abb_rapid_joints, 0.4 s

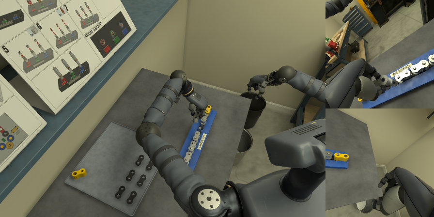R joints 90 48 -83 94 73 -64 29, 628 -206 165, 0 0 -100, 94 33 0, 19, tips 15 24 124, 15 71 125, 7 44 74, -10 40 66, -22 39 60. L joints 84 25 -78 63 117 -90 -81, 571 96 124, 0 0 -100, 49 87 0, 0, tips 15 -38 124, 17 -57 125, 6 -45 63, -10 -43 56, -22 -42 50. Torso joints 679. Base. Camera -194 408 1056, 67 -13 -74, -18 -98 1
T_ROB_R: MoveAbsJ [90.1,48.5,-82.9,93.8,73.5,-64.1,28.9], vmax, fine, tool0;
T_ROB_R: g_MoveTo 18.6;
T_ROB_R: Set_thumb [14.8,23.5,124.1];
T_ROB_R: Set_index [15.3,70.6,125.2];
T_ROB_R: Set_middle [6.7,43.7,73.7];
T_ROB_R: Set_ring [-9.8,40.0,66.0];
T_ROB_R: Set_little [-21.5,38.9,59.7];
T_ROB_L: MoveAbsJ [84.0,25.4,-78.2,63.3,117.5,-90.1,-80.7], vmax, fine, tool0;
T_ROB_L: g_MoveTo 0.0;
T_ROB_L: Set_thumb [15.2,-37.9,123.8];
T_ROB_L: Set_index [16.9,-57.2,125.0];
T_ROB_L: Set_middle [6.5,-45.0,63.0];
T_ROB_L: Set_ring [-10.1,-42.6,55.6];
T_ROB_L: Set_little [-21.9,-41.7,50.4];
Set_torso [679.1];
Set_base [0.0,0.0,0.0];

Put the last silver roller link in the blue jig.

T_ROB_R: MoveAbsJ [90.0,48.6,-82.9,93.9,73.4,-64.0,29.0], vmax, fine, tool0;
T_ROB_R: g_MoveTo 18.2;
T_ROB_R: Set_thumb [14.9,23.4,124.1];
T_ROB_R: Set_index [14.4,70.4,125.1];
T_ROB_R: Set_middle [6.6,44.0,73.0];
T_ROB_R: Set_ring [-9.8,40.6,65.7];
T_ROB_R: Set_little [-21.3,38.9,59.8];
T_ROB_L: MoveAbsJ [80.9,20.8,-80.2,60.4,116.2,-88.3,-85.5], vmax, fine, tool0;
T_ROB_L: Set_thumb [16.2,-45.6,121.6];
T_ROB_L: Set_index [18.1,-48.0,122.0];
T_ROB_L: Set_middle [6.4,-45.0,62.9];
T_ROB_L: Set_ring [-10.6,-42.0,56.1];
T_ROB_L: Set_little [-21.5,-41.7,50.4];
